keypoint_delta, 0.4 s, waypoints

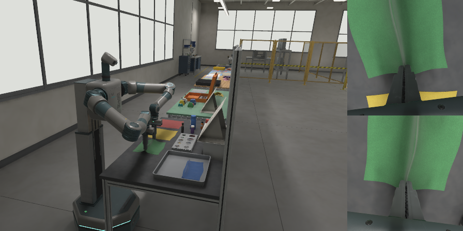R -192 790 1730, 0 100 0, 97 0 -23, 2. L -142 791 1942, 0 100 0, -97 0 23, 2. Base. Camera 832, 1 29 96, 100 -3 0

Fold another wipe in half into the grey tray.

R501437498505501499496501501 L502437499504499499496499501 B500500500
